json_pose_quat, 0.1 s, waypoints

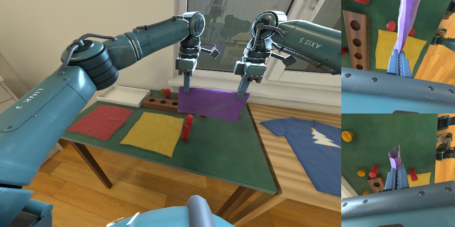R 552 -162 255, -1 1 -100, -100 9 1, 2. L 569 36 254, -1 -1 -100, -99 10 0, 2. Base. Camera 113 16 484, 77 15 -62, 19 -98 0
{"right": {"position": [0.552, -0.162, 0.255], "rotation": [0.000, -0.676, 0.737, 0.005], "gripper": 0.002}, "left": {"position": [0.569, 0.036, 0.254], "rotation": [0.005, 0.670, -0.742, 0.002], "gripper": 0.002}, "base": [0.000, 0.000, 0.000]}

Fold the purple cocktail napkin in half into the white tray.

{"right": {"position": [0.553, -0.162, 0.255], "rotation": [0.000, -0.674, 0.739, 0.005], "gripper": 0.000}, "left": {"position": [0.570, 0.036, 0.254], "rotation": [0.003, 0.673, -0.739, 0.001], "gripper": 0.005}, "base": [0.020, 0.042, 0.000]}
